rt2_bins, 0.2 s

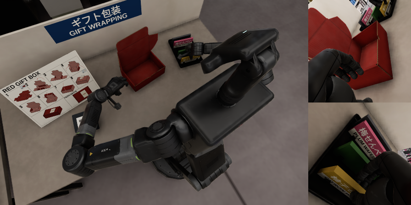R 415 -330 839, -13 -25 -96, 95 -29 -5, 9, tips 15 33 125, 21 57 126, 4 57 126, -13 56 122, -28 53 109. L 427 192 905, 18 -24 -95, -33 90 -29, 45, tips 15 -17 124, 21 -77 125, 4 -77 125, -13 -78 122, -27 -79 109. Base. Camera -60 317 1818, 31 -23 -92, -57 -82 1

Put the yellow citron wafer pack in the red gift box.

0 127 128 129 128 128 128 255 128 128 128 128 128 128 128 128 128 128 127 128 128 128 128 128 128 128 128 128 128 134 128 128 128 128 128 128 128 128 128 128 128 128 128 128 128 128 128 128
